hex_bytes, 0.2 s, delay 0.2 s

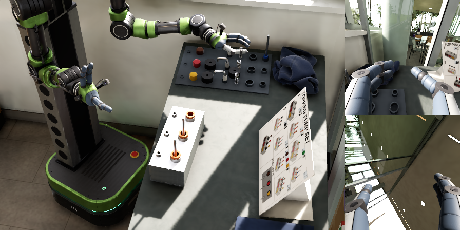R -263 1042 1147, 44 -69 -57, -42 -72 56, 126, tips 0 -75 146, 12 74 147, -12 74 147. L 271 1323 1698, 95 12 -27, -27 0 -96, 38, tips 0 28 146, 12 -27 146, -12 -27 146. Base. Camera 1551, -2 71 70, 100 3 0

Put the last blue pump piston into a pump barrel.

8008008008008008000008008008008008008008008008007C65D991F8BE8017E4B35800800800800800800800800800800800800
